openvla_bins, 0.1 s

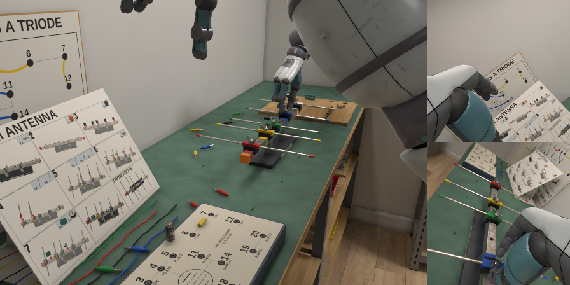R 248 -124 1320, 0 93 36, -70 26 -67, 10, tips 21 37 153, 23 82 155, 9 54 93. L -71 -180 581, -34 75 57, 72 59 -35, 119, tips 21 14 152, 30 -130 154, 6 -130 154. Base. Camera 498, 0 -93 -37

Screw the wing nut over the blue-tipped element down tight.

128 128 128 128 145 135 11 128 128 128 128 125 128 128 128 128 128 128 128 128 128 128 255 128 128 128 128 128 128 128 128 128 128 128 128
